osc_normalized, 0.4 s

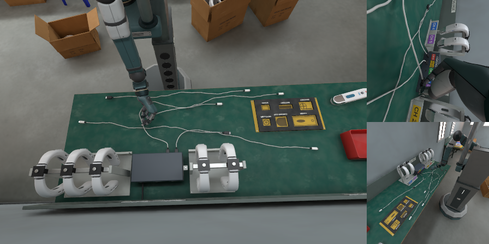R 5 565 93, 44 55 -71, -77 64 2, 6, tips 17 32 125, 15 60 126, 7 45 63. Base. Camera -196 899 989, 1 -33 -94, -100 6 -3

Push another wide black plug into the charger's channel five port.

[0.000, 0.000, 0.000, 0.000, 0.000, 0.000, 1.00, -0.008, -0.003, 0.000, 0.000, 0.000, 0.000, 0.000, 0.000, 0.000, 0.805, 0.078, 0.318]
